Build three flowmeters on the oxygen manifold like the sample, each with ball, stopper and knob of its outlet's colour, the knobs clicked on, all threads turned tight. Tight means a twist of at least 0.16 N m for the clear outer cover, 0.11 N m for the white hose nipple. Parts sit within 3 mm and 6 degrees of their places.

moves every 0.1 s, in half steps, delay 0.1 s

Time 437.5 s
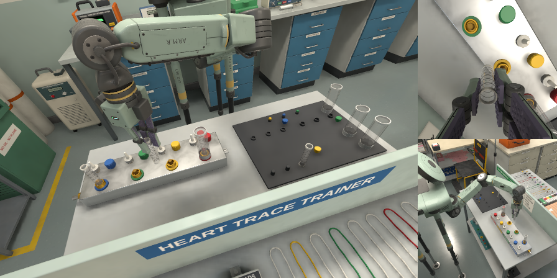C545 R448583334501600500537499593017e524540384

R407518498
R436520498
R468518499
R488510500
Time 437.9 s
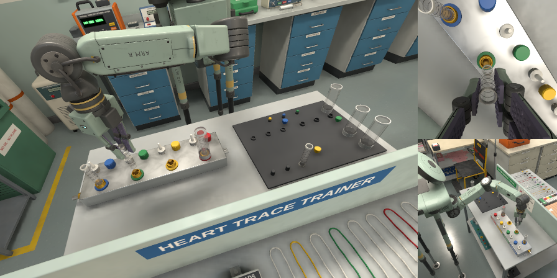C545 R432587333501600500537500593017e509542378

R496504499
hold
hold
R502512500
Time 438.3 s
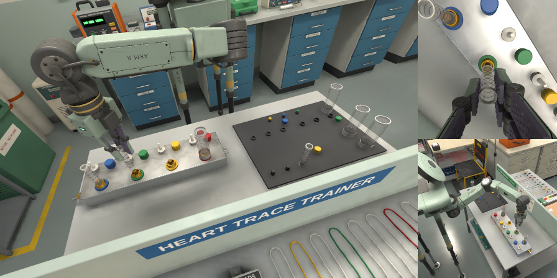C545 R431588333500600500537500593017e508542378

R502526500500502500500
R502528498500514500500
R500520498500530500500
R500512500500538500500
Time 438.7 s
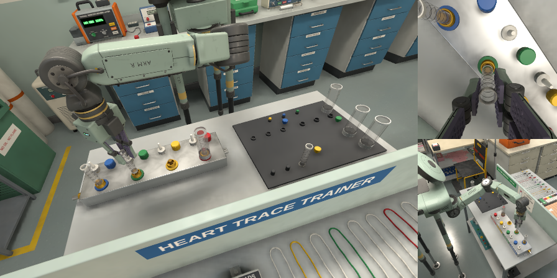C545 R431592333500600500543500590017e509544377

R500508500500538500500
R500506500500538500500
R500506500500538500500
R500508500500538500500
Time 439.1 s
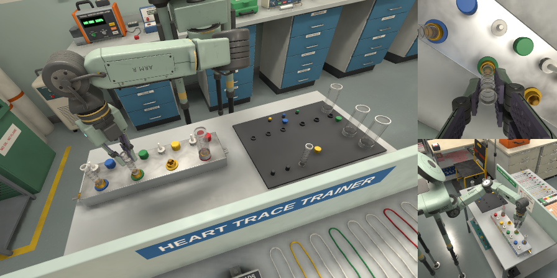C545 R431594333500600500566500575017e509547376

R500510500502538500500
R500508500500538500500
R500508500500536500500
R500506500500524500500
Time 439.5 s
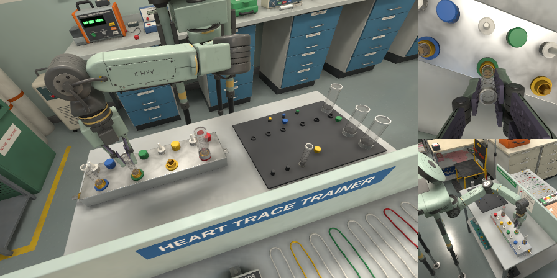C545 R431596333500600500584500554017e510549375

hold
hold
R500502500500500500511
hold
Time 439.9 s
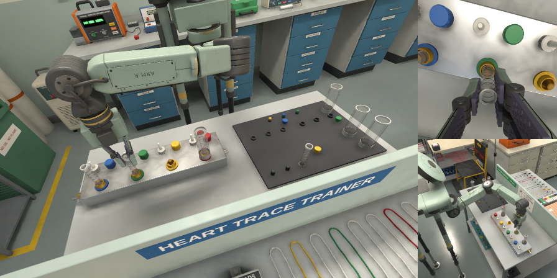C545 R431596333500600500588500547017e510550375

R500500500
hold
hold
hold
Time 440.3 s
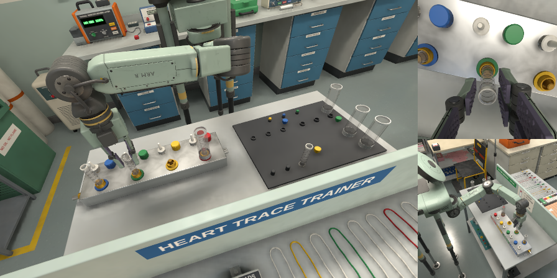C545 R431596333500600500588500547028e510550375

hold
hold
hold
hold
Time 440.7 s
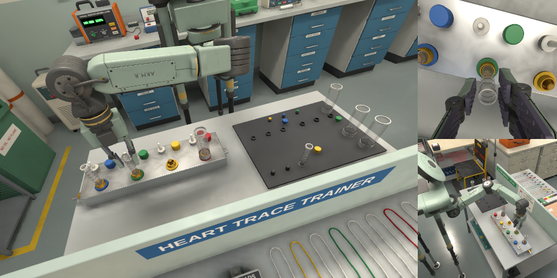C545 R431596333500600500588500547028e510550375

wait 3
R500486500
R502466500
R506438501
R514422502500500500504
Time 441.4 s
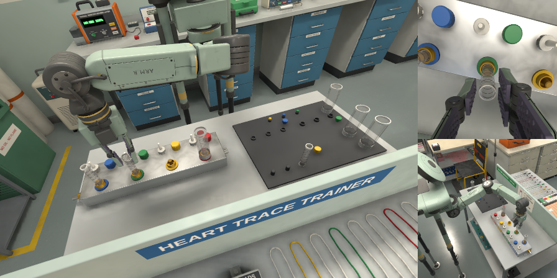C545 R431593333500600500588500547028e509549375

R536428502
R562448503
R590474504
R606494506
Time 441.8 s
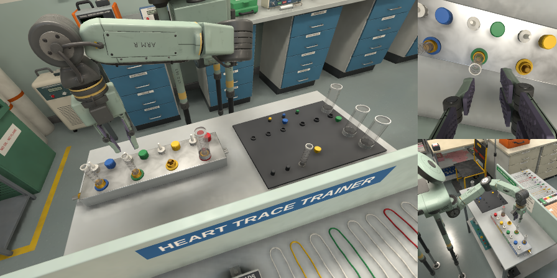C545 R438579333500600500588500547032e513543379

R616504506
R616508506
R615506505
R618506506
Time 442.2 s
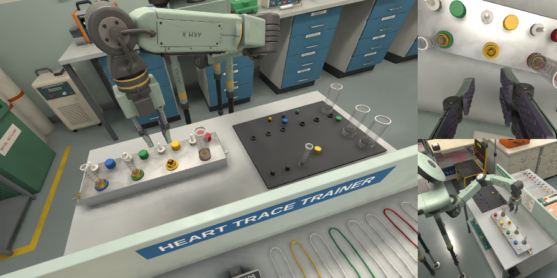C545 R461579335499600500588501547032e531544386

R616506508
R614510507
R615512505e562508556
R613516505e555490565
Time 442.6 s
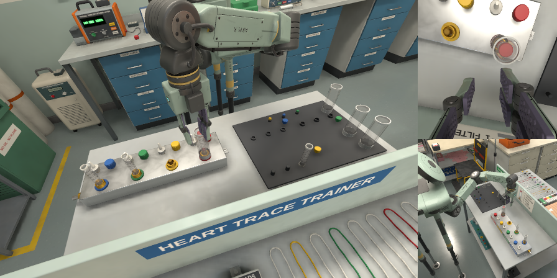C545 R486580336499600500588501547032e547548397

R616518506e551492564
R614518507
R616520506
R616520506
